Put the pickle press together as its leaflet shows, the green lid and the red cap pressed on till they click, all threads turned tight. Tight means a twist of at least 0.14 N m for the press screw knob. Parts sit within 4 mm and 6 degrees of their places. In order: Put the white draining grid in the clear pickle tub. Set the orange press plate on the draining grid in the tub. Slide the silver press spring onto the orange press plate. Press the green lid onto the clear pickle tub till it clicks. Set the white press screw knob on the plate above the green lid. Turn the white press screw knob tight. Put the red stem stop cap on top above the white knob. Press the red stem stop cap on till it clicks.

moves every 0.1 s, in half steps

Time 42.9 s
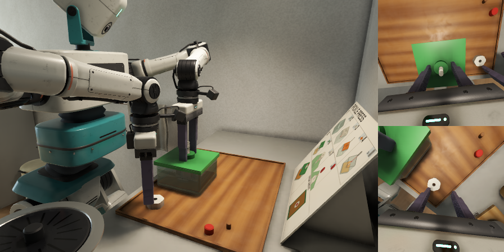C516 R474588388500600500515500401068e430505328 L499579430500600500460500409064e509499503

R504506511 L500486500
R507512519 L500466500
R511526527 L502438504
R513538531 L506422515e488462521
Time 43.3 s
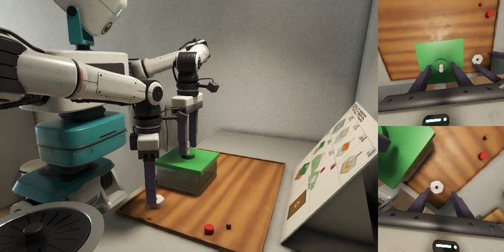C516 R475590391500600500515500401068e435507330 L498574430500600500459500409064e508495504

R511536525 L516430537e487466544
R505528512 L526450563
R502522504 L533468585
R502518501500500500460 L539480597
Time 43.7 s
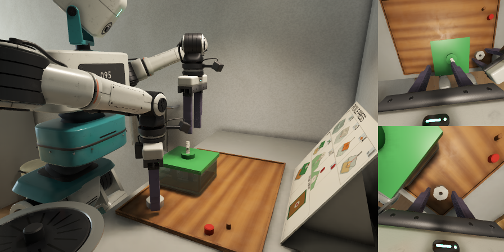C516 R476597395500600500515500401068e439510333 L503560440500600500459500409064e505491518

R500512500500500500460 L542484603
R500504500500500500460 L542486603e473514595
R500500500500500500460 L542486603e467514590
R500500500500500500460 L541486601e463518581
